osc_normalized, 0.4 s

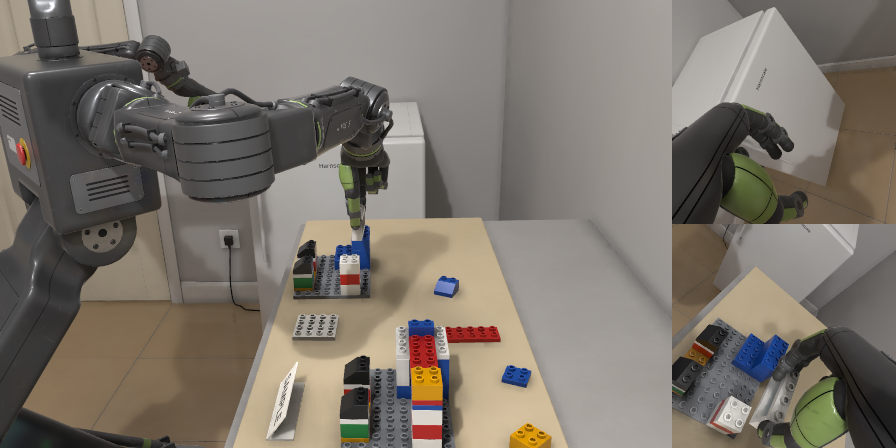R 346 -339 951, 0 0 -100, 65 76 0, 48, tips 16 13 124, 23 68 124, 6 85 126, -10 43 56, -22 41 51. L 418 302 972, 0 1 -100, -100 -1 0, 42, tips 15 -18 124, 23 -75 125, 6 -75 125, -10 -40 66, -22 -39 59. Base. Camera -263 -1088 1312, 56 74 -36, 78 -62 -5

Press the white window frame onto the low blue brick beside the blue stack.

[0.118, 0.517, -0.194, 0.011, -0.005, 0.040, 0.30, 0.000, 0.000, 0.000, 0.000, 0.000, 0.000, 0.000, 0.000, 0.000, 0.000, 0.000, 0.000, 0.000, 0.000, 0.000, 0.000, 0.000, 0.000, 0.000, 0.000, 0.000, 0.13, 0.000, 0.000, 0.000, 0.000, 0.000, 0.000, 0.000, 0.000, 0.000, 0.000, 0.000, 0.000, 0.000, 0.000, 0.000, 0.000, 0.000, 0.000]
